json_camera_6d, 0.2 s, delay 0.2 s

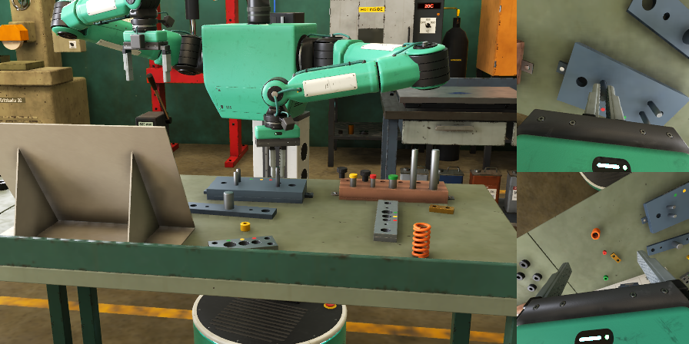R -297 -256 1560, 2 96 27, 91 10 -41, 110. L 50 0 1507, 2 97 25, -100 4 -8, 10. Base. Camera 474, -2 -96 -27
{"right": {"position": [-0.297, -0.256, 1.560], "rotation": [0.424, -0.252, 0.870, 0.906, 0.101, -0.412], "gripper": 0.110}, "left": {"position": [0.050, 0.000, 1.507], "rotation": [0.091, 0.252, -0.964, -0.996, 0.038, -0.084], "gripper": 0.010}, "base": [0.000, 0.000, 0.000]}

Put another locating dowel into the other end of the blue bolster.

{"right": {"position": [-0.297, -0.257, 1.560], "rotation": [0.424, -0.251, 0.870, 0.906, 0.101, -0.412], "gripper": 0.110}, "left": {"position": [0.050, 0.020, 1.513], "rotation": [0.091, 0.251, -0.964, -0.996, 0.041, -0.083], "gripper": 0.000}, "base": [0.000, 0.000, 0.000]}
